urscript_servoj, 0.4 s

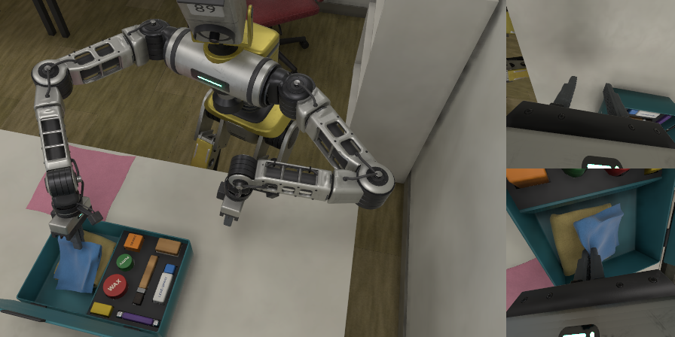R joints 94 27 -105 77 -93 63 -55, 584 -125 90, 28 9 -95, 91 28 30, 3. L joints 80 64 -78 134 90 -85 -7, 326 187 132, 4 -17 -98, 97 25 0, 50. Torso joints 330. Base. Camera 775 514 1132, -49 -29 -82, -50 87 0
servoj([1.6391, 0.4788, -1.8333, 1.3448, -1.6281, 1.1042, -0.9643]) # right
rq_move(248) # right
servoj([1.4006, 1.1231, -1.3685, 2.3321, 1.5725, -1.4829, -0.1157]) # left
rq_move(139) # left
set_torso([0.330])
set_base([0.000, 0.000, 0.0000])

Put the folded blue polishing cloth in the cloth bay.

servoj([1.6101, 0.4934, -1.8507, 1.3755, -1.6404, 1.0962, -0.9455]) # right
rq_move(253) # right
set_base([0.000, 0.000, 0.0003])
